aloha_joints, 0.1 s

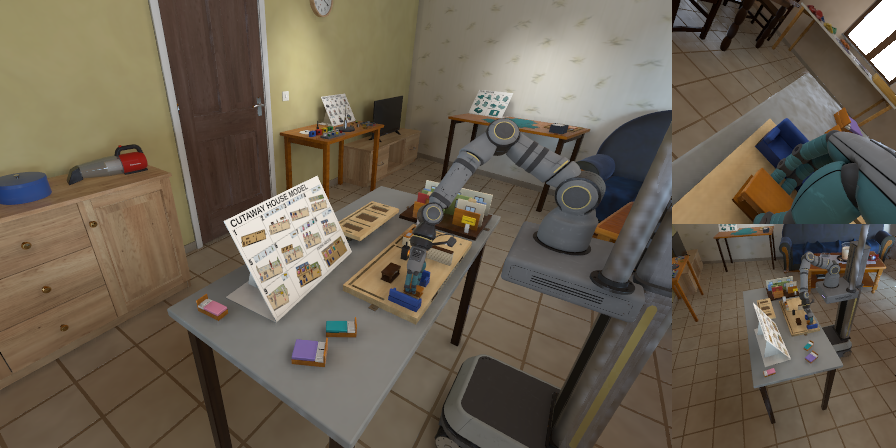R joints 7 59 47 104 -13 17 -60, 374 319 28, -3 -1 -100, -3 100 -1, 26, tips 13 19 105, 20 57 105, 5 57 105. Torso joints 576. Base. Camera 112 1105 637, 51 -73 -46, -81 -58 2
[0.116, 1.024, 0.824, 1.814, -0.228, 0.304, -1.045, 0.32, 0.013, 0.019, 0.105, 0.020, 0.057, 0.105, 0.005, 0.057, 0.105, 0.576, 0.000, 0.000, 0.000]

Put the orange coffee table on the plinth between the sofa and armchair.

[0.115, 1.024, 0.824, 1.814, -0.228, 0.304, -1.045, 0.35, 0.013, 0.017, 0.105, 0.020, 0.060, 0.105, 0.005, 0.059, 0.105, 0.576, 0.000, 0.000, 0.000]
